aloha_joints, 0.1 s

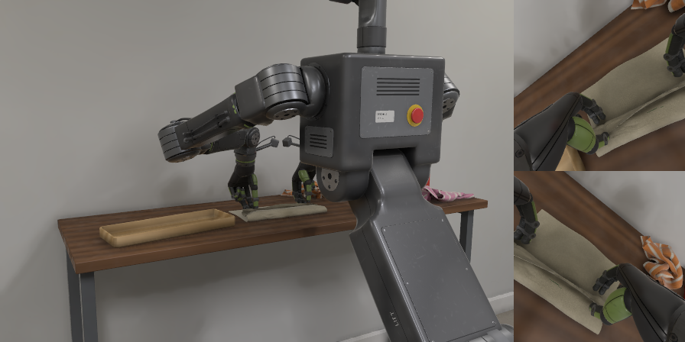R joints 44 28 -50 98 44 -96 51, 461 -114 37, -41 7 -91, 91 0 -41, 22, tips 15 28 124, 24 65 125, 7 66 126, -10 41 66, -22 39 60. L joints 65 29 -79 96 58 -82 67, 464 76 37, -41 -7 -91, -91 -1 41, 23, tips 15 -28 124, 24 -66 125, 6 -65 125, -10 -40 66, -22 -40 59. Torso joints 405. Base. Camera -835 729 376, 88 -45 -16, -46 -89 0
[1.128, 0.514, -1.376, 1.667, 1.004, -1.433, 1.176, 0.24, 0.015, -0.028, 0.124, 0.024, -0.066, 0.125, 0.006, -0.065, 0.125, -0.010, -0.040, 0.066, -0.022, -0.040, 0.059, 0.774, 0.483, -0.874, 1.718, 0.764, -1.669, 0.889, 0.23, 0.015, 0.028, 0.124, 0.024, 0.065, 0.125, 0.007, 0.066, 0.126, -0.010, 0.041, 0.066, -0.022, 0.039, 0.060, 0.405, 0.000, 0.000, 0.000]

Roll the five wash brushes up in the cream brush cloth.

[1.129, 0.515, -1.375, 1.669, 1.005, -1.435, 1.176, 0.28, 0.015, -0.022, 0.124, 0.024, -0.072, 0.125, 0.006, -0.072, 0.125, -0.010, -0.040, 0.066, -0.022, -0.039, 0.060, 0.775, 0.482, -0.874, 1.719, 0.765, -1.672, 0.890, 0.27, 0.015, 0.022, 0.124, 0.024, 0.072, 0.125, 0.007, 0.072, 0.125, -0.010, 0.041, 0.066, -0.022, 0.039, 0.060, 0.405, 0.000, 0.000, 0.000]
